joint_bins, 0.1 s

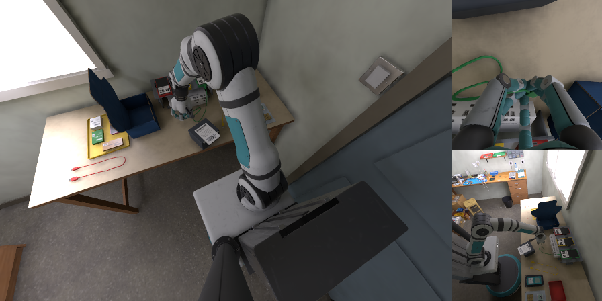R joints -10 27 106 11 38 -44, 606 124 900, 13 14 -98, 69 70 20, 15, tips 0 -12 144, 9 -2 142, 14 10 145, -14 11 145, -9 -2 143. Torso joints 631. Base. Camera 0 159 1558, 41 -21 -89, -44 -90 0

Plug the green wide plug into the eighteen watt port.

130 126 132 129 121 140 0 128 128 128 128 128 128 128 128 128 128 128 128 128 128 128 128 128 128 128
